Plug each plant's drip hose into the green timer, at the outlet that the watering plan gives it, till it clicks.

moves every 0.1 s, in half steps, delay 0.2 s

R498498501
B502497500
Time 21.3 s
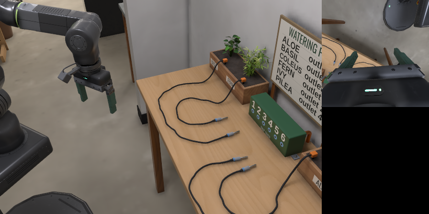C539 R442658454500600500417500556110e358572483

B508490500
B516481500
B524471501
B531463501
B536457501
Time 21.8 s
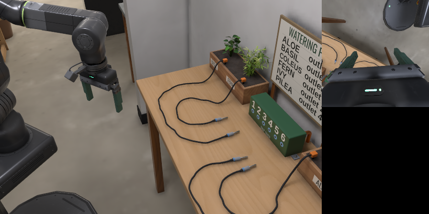C539 R448658455500600500417500556110e364572484

B539454501
B540452501
B540452501
B538455501
B534459500
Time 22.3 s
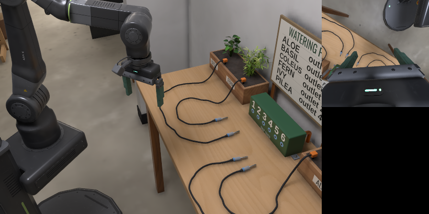C539 R481658459500600500417500556110e394572488

B529465500
B523473501
B515482501
B507492500
R495498499
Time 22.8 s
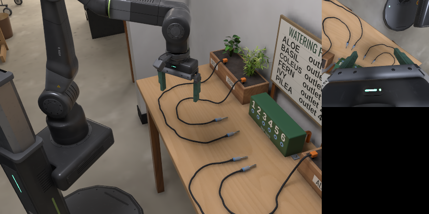C539 R506658463500600500417500556110e420572491

hold
hold
hold
hold
hold
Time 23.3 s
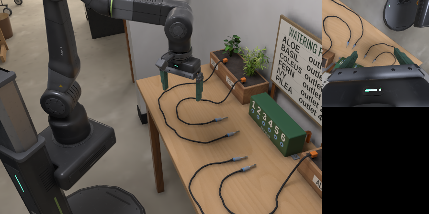C539 R507658463500600500417500556110e423572491

R503506510502504499500
R511518519502508496500
R525534534503514493500
R534548549506522491460
R543558560507526489460
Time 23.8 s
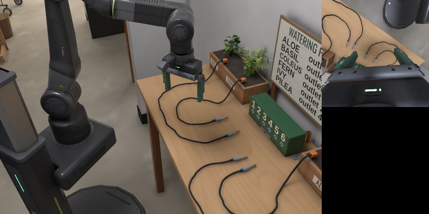C539 R509661465502600501419501559110e424572492

R549564566509528488460
R550566568509530488500
R550568568511530487460
R550566568510530485460
R549566566510530485460
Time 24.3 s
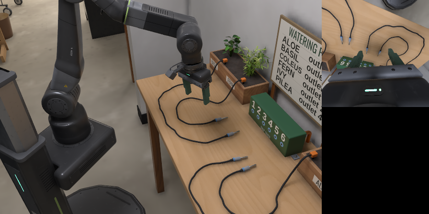C539 R522678482513599507438503578070e434575494

R549566566510530485500
R549564566509530488500
R546560561509528488500
R542554554507524489500
R528538539506518491500
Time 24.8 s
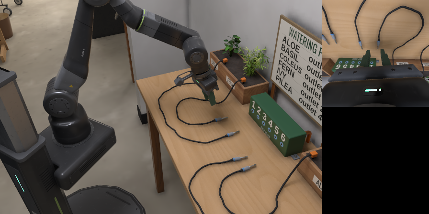C539 R536697500526596509462502593030e447581501

R516522523503510493500
R505508509502504496500
hold
hold
hold
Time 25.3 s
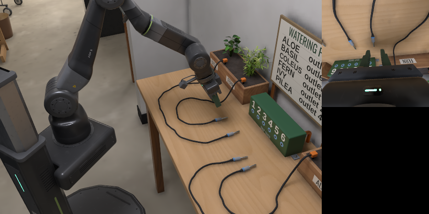C539 R542704507533594509473500596030e455586506

R498498501
hold
hold
R496496500
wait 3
R500512500
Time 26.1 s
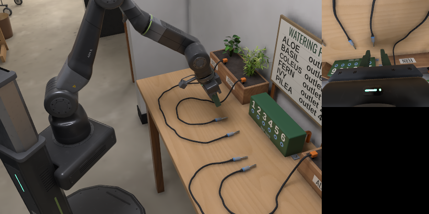C539 R542704507533594510473500596030e455585506

R503528498499502498500
R506552494
R508568493500502500500
R506570494
R502560499
R498542501
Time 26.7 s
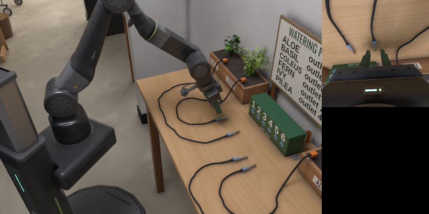C539 R543715506533594509474500597030e462590507

R497526499
R497512499
hold
hold
R498496501499500498477
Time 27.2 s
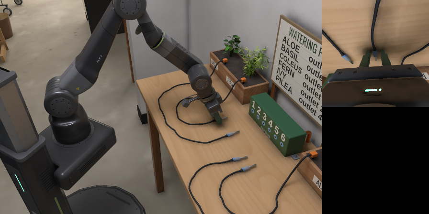C539 R544726506533594509475500597030e469596508

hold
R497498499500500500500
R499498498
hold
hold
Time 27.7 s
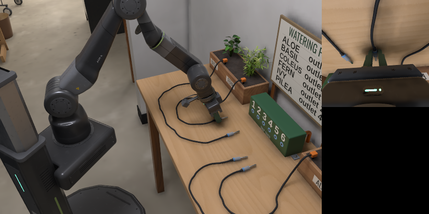C539 R544725506533594508475500597012e469596508

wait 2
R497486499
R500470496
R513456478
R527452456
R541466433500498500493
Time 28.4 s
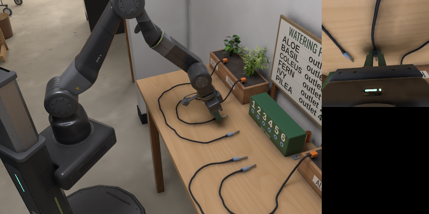C539 R544723506533594508475500597012e467594507

R551488418500496500493
R557500412500498500493
R556498410500498500494
R554498411500498500494
R555498413499498498494
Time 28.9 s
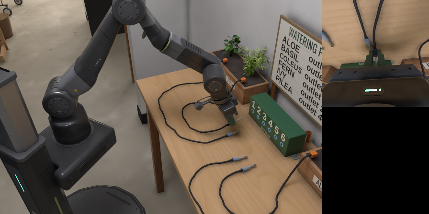C539 R556716488533594509473500596012e471597497

R558500423499498498500
R556500438
R545502466
R533502492
R517500501
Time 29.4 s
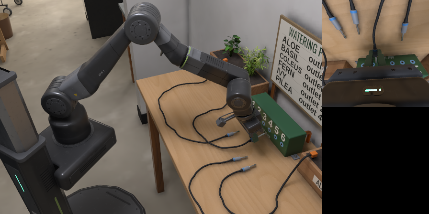C539 R572716466533594510471500596012e480608485

hold
hold
hold
hold
R498498501500498500500
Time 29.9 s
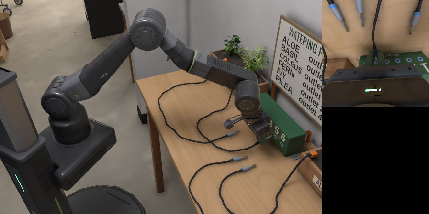C539 R577717465533594510471500596012e483611485

hold
R498498501499500503500
R497498499499500505500
R500498500496500509500
R500498500495500515500
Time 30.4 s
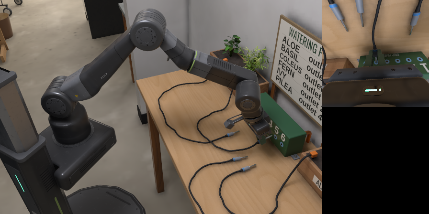C539 R577717465532594510471500596012e483611485

R499498503494500520500
R501498502494500520500
R501496502494500520500
R498498501494500520500
R498498501495500515500
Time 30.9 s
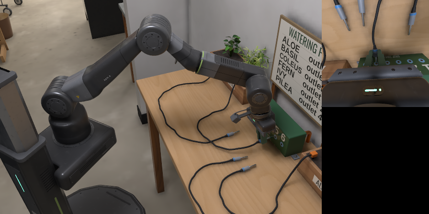C539 R577717465516599505471500596012e487616486

R499498498498500508500
hold
R498498501498500501500
hold
hold
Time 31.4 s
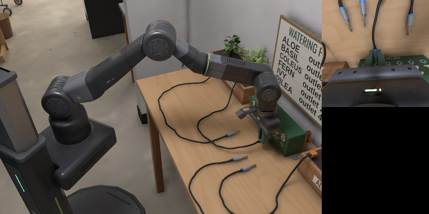C539 R578717465506600502471500596012e491622487

hold
hold
R497498499
R496496498
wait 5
R503500501501500502500
R508500502
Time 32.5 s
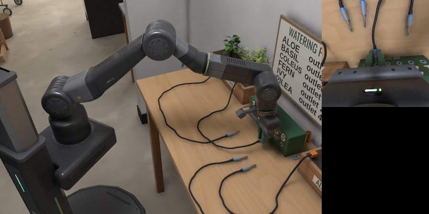C539 R577716465506600501471501596012e491622488

R512500504
R514498508
R519498507
R523498507
R521498508500500500500
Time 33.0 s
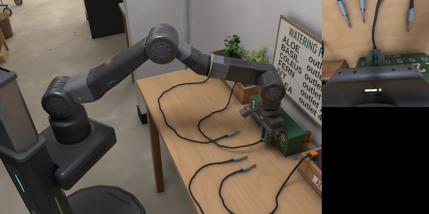C539 R581717466505600501471500596012e493626488

R521498508
R518498506
R523498507
R528498508
R528498508
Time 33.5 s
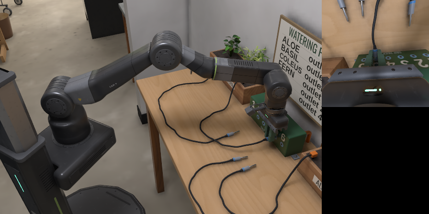C539 R584717467503600502471499596012e496632489

hold
hold
R504498502
R497498499
hold
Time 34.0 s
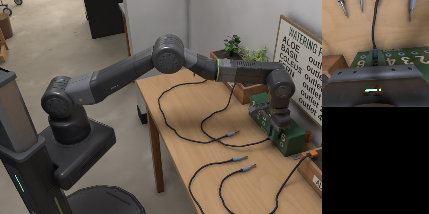C539 R587717468503600501471500596012e498636489

hold
R497496499500500500518
hold
hold
hold
R496498500
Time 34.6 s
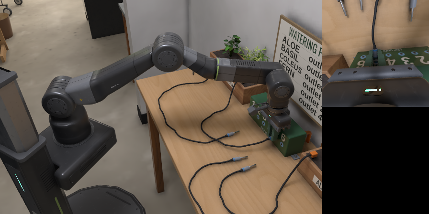C539 R587717468504600502471500596014e497634489

hold
hold
hold
R497488499
R492474498
R476458491500502496500
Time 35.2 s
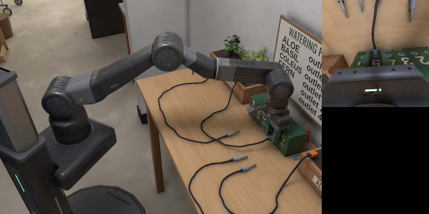C539 R586717468504600501471500596030e497633489

R459452483502502492500
R436468471505504485500
R419494463505506481500
R410504459505506478500
R411504461505506478500
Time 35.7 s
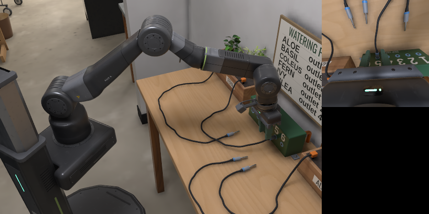C539 R576709463513599503473500596030e488617487

R417504464505506481500
R429506468504506484500
R449504477504504488500
R468500486502502492500
R485500495
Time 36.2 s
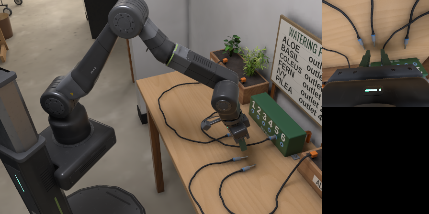C539 R555710453531595507479500598030e471598480

hold
hold
hold
hold
hold
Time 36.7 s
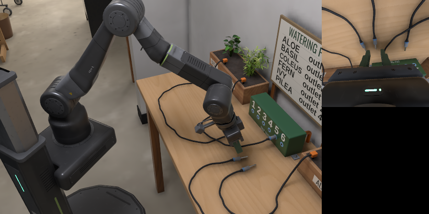C539 R552710452534594507479500598030e468596479

hold
R499498503
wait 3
R497508499
R497520499
R500536500
R498548501
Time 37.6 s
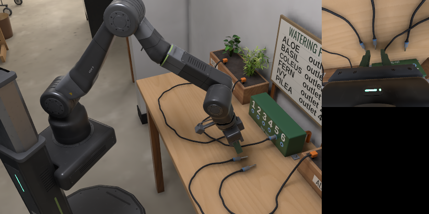C539 R552712452534594507479500598030e468596479

R498550501
R498542501
R498530501
R498518501
hold
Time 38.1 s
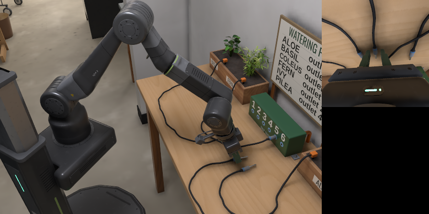C539 R552724452533594507479500598030e474602478

hold
R497498499500502500477
hold
R498498501500500500500
hold
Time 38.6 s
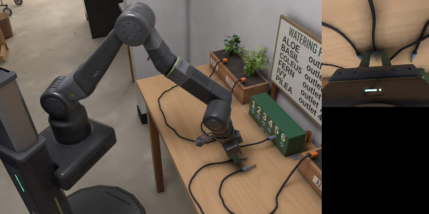C539 R552726452534594507480500598030e475603478

hold
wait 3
R500486500
R498470501
R498446504
R499430510
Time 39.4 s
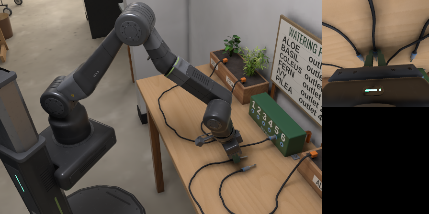C539 R552725452534594507480500598012e475602478

R505436539500498500500
R511458573500496500500
R515480594500494500500
R515496603500494500500
R516502605500494500500
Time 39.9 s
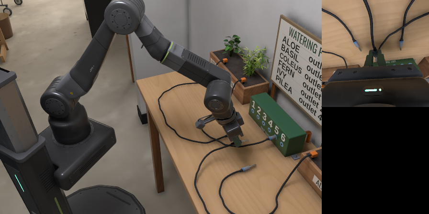C539 R554710460534594507478500598012e468595484

R514502604500494500500
R514502604502494499500
R516506600502496499500
R522518583500496500500
R526528562500496500500
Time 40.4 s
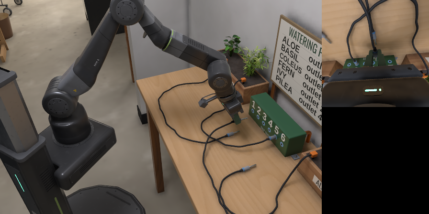C539 R558710488533594509473501596012e469595497

R524528537
R517522516
R505510504
R500500500
hold
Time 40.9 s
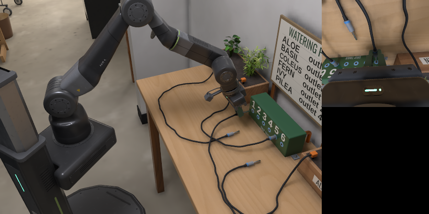C539 R565717503532594510471500596012e475601505

hold
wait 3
R496498498
hold
hold
hold
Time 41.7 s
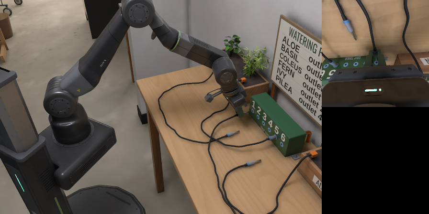C539 R565717503533594510471500596012e475602505

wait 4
R504496502
R509496504
R512498504
R515500505
R520498506
R523496507
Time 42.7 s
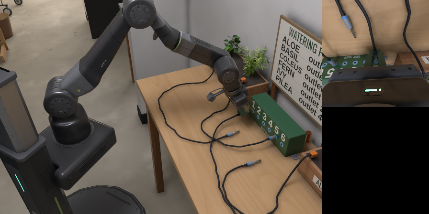C539 R567717504533594510471500596012e476603505

R521498508500500500500
R521498508
R520498506
R522496505
R526496508
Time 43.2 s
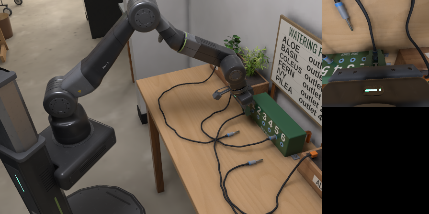C539 R572717505531595509471500596012e479606506

R521498508
R512498504
hold
R504496502
R497496499
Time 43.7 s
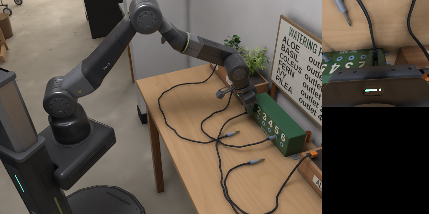C539 R575717506531595509471500596012e481609507

hold
R497496499
hold
hold
R497496499500500500518
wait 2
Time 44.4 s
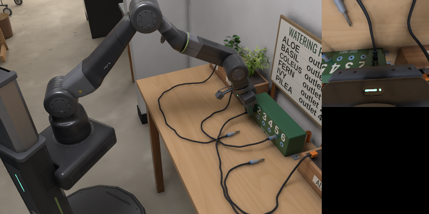C539 R575717506532594510471500596012e480608507

hold
hold
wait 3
R495488499
R493474497
R489456486
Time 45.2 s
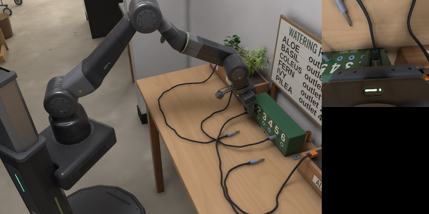C539 R575717506532594510471500596030e480608506

R484448470
R483464440
R485488413502502499500
R487502401
R487502401
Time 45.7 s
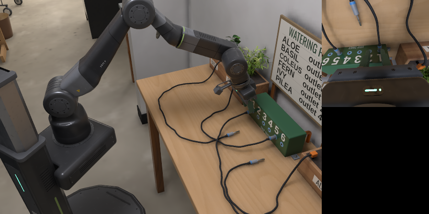C539 R572708499532594510471500596030e475602502

R487502401
R487504401
R487504401499502498500
R486504403
R487504412
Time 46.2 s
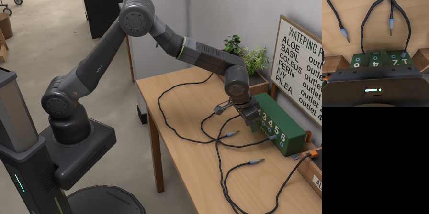C539 R569709471532594510471499596030e476602488

R488504423
R493500446
R495498468
R496498486
hold
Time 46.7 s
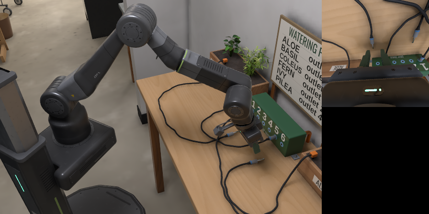C539 R566710449533594510472500596030e476604477

hold
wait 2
R498500501
R499500503
hold
hold
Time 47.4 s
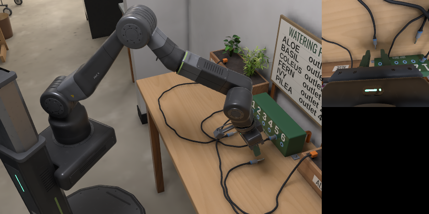C539 R566710447533594509472500596030e476604476

hold
R498508501500502500500
R498518501
R500536500500502500500
R500548500500502500500
R498550501
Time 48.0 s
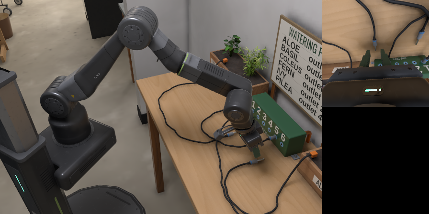C539 R566713448533594509473500596030e477605476

R497542502
R498528501
R497518499
R497508499
hold
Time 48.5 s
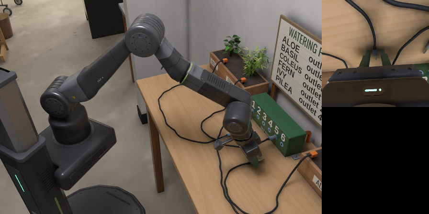C539 R566725448533594509474500597030e481611475

hold
R498498501500500500477
hold
hold
hold
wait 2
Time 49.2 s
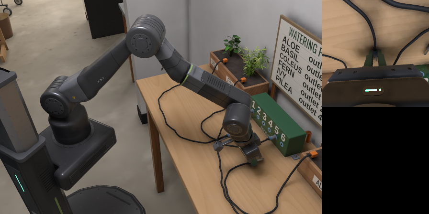C539 R566726448533594509474500597012e482611475

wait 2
R498486501
R498472501
R498450501
R498434508
R499436533
R499454564
